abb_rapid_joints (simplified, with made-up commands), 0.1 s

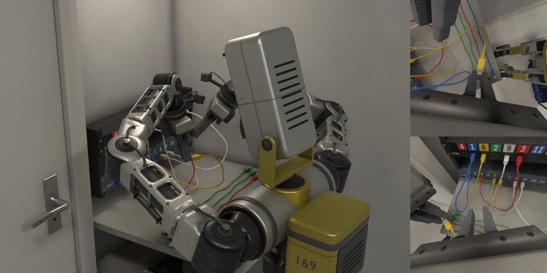R joints 101 65 -67 116 94 -80 22, 457 -211 240, 55 34 -77, 53 -85 0, 20. L joints 109 -3 -79 64 113 -97 -43, 415 -111 209, -11 -21 -97, -90 44 0, 10. Torso joints 324. Base. Camera -525 983 832, 58 -73 -37, -78 -63 0
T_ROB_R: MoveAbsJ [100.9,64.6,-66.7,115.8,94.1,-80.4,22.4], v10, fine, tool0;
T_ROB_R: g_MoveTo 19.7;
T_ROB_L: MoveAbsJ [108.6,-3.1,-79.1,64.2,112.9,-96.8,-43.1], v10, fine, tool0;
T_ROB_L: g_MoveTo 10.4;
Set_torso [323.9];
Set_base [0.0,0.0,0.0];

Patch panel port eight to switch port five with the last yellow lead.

T_ROB_R: MoveAbsJ [99.3,69.3,-63.4,116.6,105.7,-79.7,7.2], v200, fine, tool0;
T_ROB_L: MoveAbsJ [108.6,-10.2,-79.3,54.9,111.8,-96.7,-47.1], v400, fine, tool0;
T_ROB_L: g_MoveTo 0.4;
Set_torso [324.8];
Set_base [0.1,0.0,0.0];
